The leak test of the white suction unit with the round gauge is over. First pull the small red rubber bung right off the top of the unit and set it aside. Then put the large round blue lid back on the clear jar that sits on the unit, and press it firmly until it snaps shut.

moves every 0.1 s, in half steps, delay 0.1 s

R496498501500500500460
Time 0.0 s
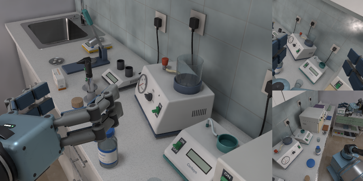C533 R480558343544507590588478459120

R500500508500498497460
R503502521503496495460
R508504539506496492462
R511506552508494491500
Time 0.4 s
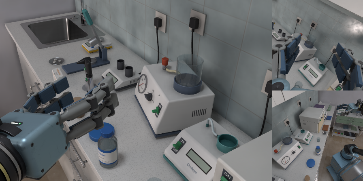C533 R481559346542505591589476460071

R514504560508494488500
R515504562511494488500
R513504563513496491500
R515504565513498494500
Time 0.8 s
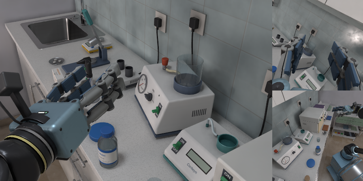C533 R485560358538496593588472463060

R516502566513498496500
R517504568511500498500
R520504568511500501500
R520506571511502503500
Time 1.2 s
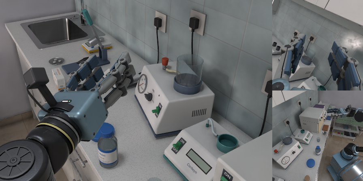C533 R489561372536487592588474461060

R523508574510502505500
R523510576509504508500
R527512581508504509500
R528516588508506512500
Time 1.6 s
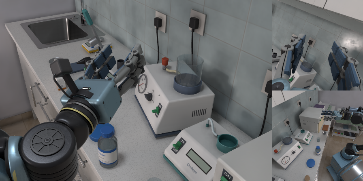C533 R495563386538482590589480458060

R531518595506506513500
R530522599502508514500
R530526602501510516500
R527528605499510517500
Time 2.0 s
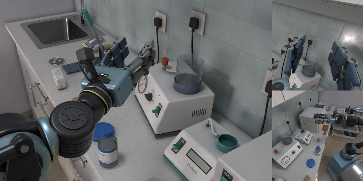C533 R502568405544482588588490454060

R526528608496510517500
R523530610495510518500
R518532613492510518500
R509534615489512518500
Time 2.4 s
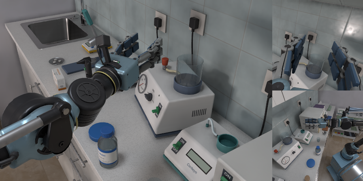C533 R508574426552490585585500448060

R505536616488512519500
R509540612486514518500
R508542614485516516500
R502546613483516517500
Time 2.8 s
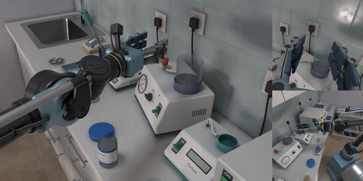C533 R513582447560505580580505440060

R505546611482514519500
R511546608480514520500
R514546608478516520500
R517544606476516518500
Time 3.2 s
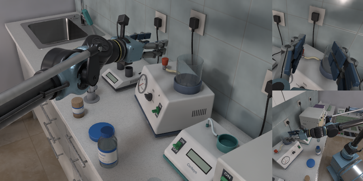C533 R516592469566522571572507431060

R521540605475516520500
R524538602476518521500
R528532598476520518500
R528526585479518516500
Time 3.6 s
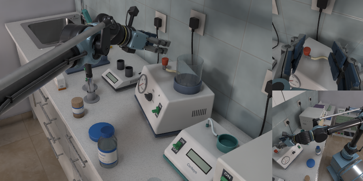C533 R521600490570543557562504421060

R523518562484512512500
R516510539490508509500
hold
hold
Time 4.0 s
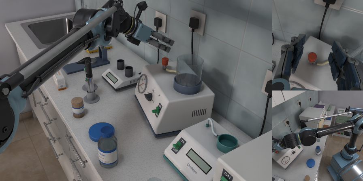C533 R525604501570555546555500416060

R497498500
hold
hold
hold
R496498501
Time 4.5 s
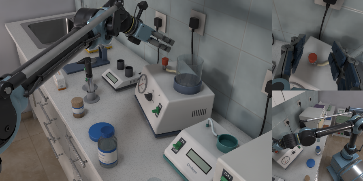C533 R525604502570554546555500416060

R494496503
hold
hold
hold
R503508503
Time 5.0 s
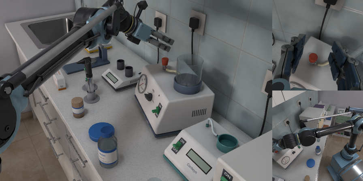C533 R525604502570554546555500416060

R507518507
R515536514
R519548515
R518556514
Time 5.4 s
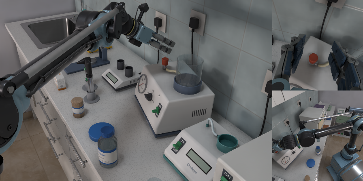C533 R527607503570554546555500416060

R511554509
R504546507
R501532504
R497516500
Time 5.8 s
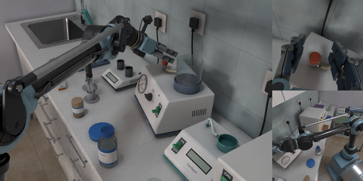C533 R530618505570554546555501416060

hold
hold
hold
R497498503499500499460
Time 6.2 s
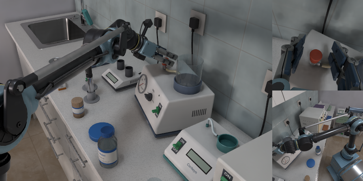C533 R530621505570554546555501416060

R497498503499500499460
R497498503500500500460
R497498500500500500460
R497498500500500500474
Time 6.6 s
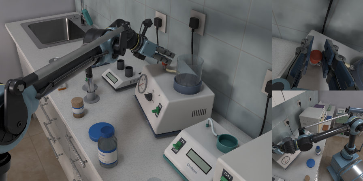C533 R530620505570554546555500416025

hold
hold
R497488500
R497476500
R497460500
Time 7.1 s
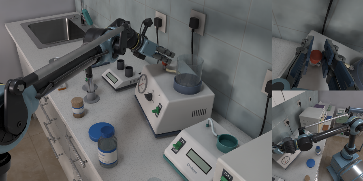C533 R530619505570554546555500416025

R497454503
R497454503
R497464503
R497480500
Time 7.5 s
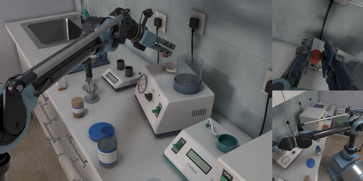C533 R530611505570555546555500416025

hold
hold
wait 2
R493484498
R482474495
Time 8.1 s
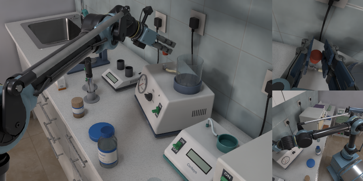C533 R530609505570554546555500416025

R453484480
R425506467500498500500
R406524458
R402538456500496500500
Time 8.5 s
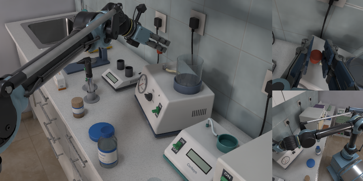C533 R522607501570554546555500417025

R405552454499496501500
R411560454499496501500
R416570457499496501500
R424580460499494501500
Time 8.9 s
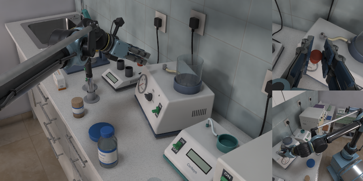C533 R503617492569553549557500418025

R437590462499494501500
R449598467497494503500
R463606471497494503500
R476608476497492503500
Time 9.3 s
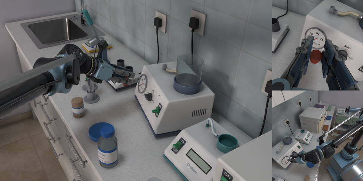C533 R491634485568553551560500420025

R487602482499494501500
R492592488499496501500
R495574494499498501500
R496556496
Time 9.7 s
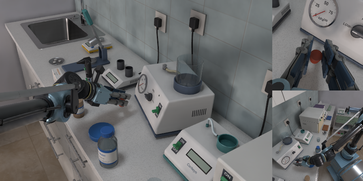C533 R488655481565553554564500423025

R497542500
R497532500
R497518500
hold
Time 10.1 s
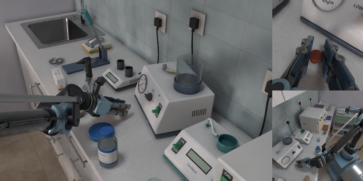C533 R487665480565554554564500423025

hold
R499502501499500501540
R499502501499500501540
R499500501500500500540
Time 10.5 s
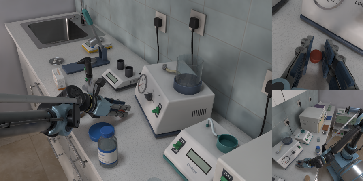C533 R487666480565554554564500423032

R497498500500500500540
R497498500500500500540
R499498501500500500529
hold
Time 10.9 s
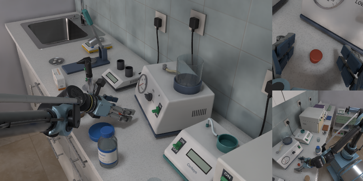C533 R487666480565554554564500423106

hold
R494492500
R490480495
R481470479
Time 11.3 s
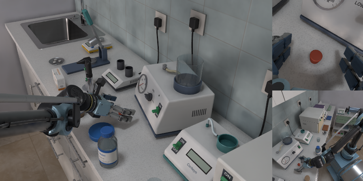C533 R487665480565554554564500423108

R469466456500504500500
R454470434500508500500
R445480418500510500500
R444486413499510501500
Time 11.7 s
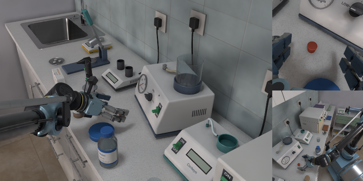C533 R480659470566554552561500421108

R448484418499512501500
R457484434500510500500
R467486451500508500500
R480492472
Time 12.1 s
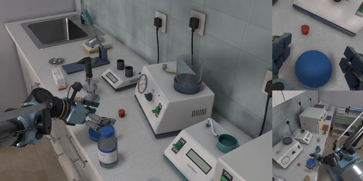C533 R471656454569555547556501417108

R491496490
hold
hold
hold
R498510504
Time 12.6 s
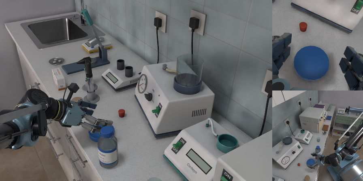C533 R470655452570555546555501416108

R501524507
R504542510
R504552507
R501548507
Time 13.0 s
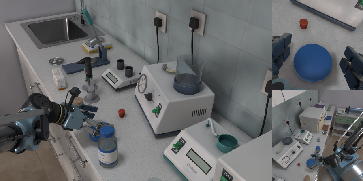C533 R470661453570555546555500416108

R499534501
R497518500
R497506500
hold
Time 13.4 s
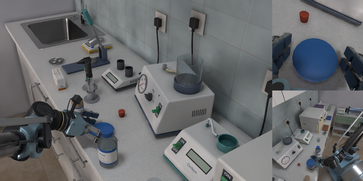C533 R471668454570555546555500416108

hold
hold
R497498500499500499460
R497498500499500499460
R499500501500500500460
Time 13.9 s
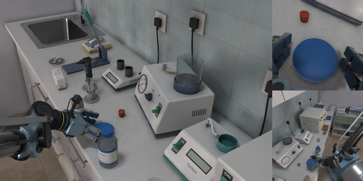C533 R471668454570555546555500416107

R499500501500500500460
R499500501500500500490
R497500500500500500490
R497492500501500501490
R499476501
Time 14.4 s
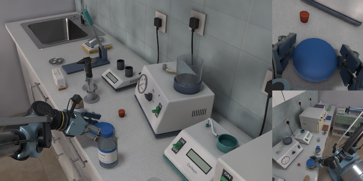C533 R471667454570555546555500416094

R505452503
R512426505
R526410509
R540402512
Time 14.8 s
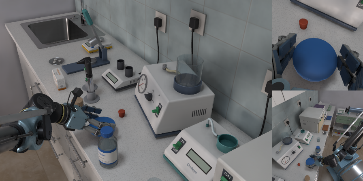C533 R472659454570555546555500416094

R552400516500502497500
R554398516
R557400516
R559402515
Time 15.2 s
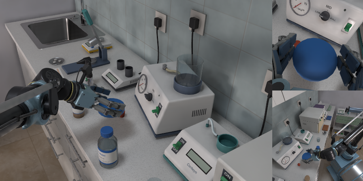C533 R482639457570556545554500416094

R563404516
R564406518
R568408519
R571410520
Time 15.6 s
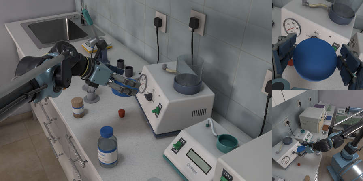C533 R495619459570556545554500416094

R577416520
R581420522
R587428522500502497500
R592436525
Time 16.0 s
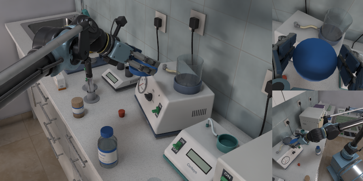C533 R510602463570556545554500416094

R601452526
R606466526
R606486526501498499500
R599506524
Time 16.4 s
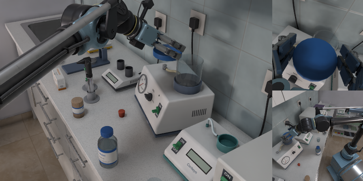C533 R531592468570556544554500416094

R582518520
R559520515500500497500
R532514509
R511508503
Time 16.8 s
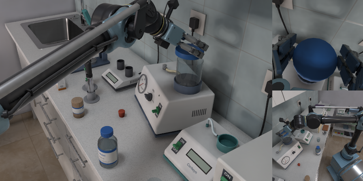C533 R548595472570556545554500416094

hold
hold
hold
R492508500
R486516499
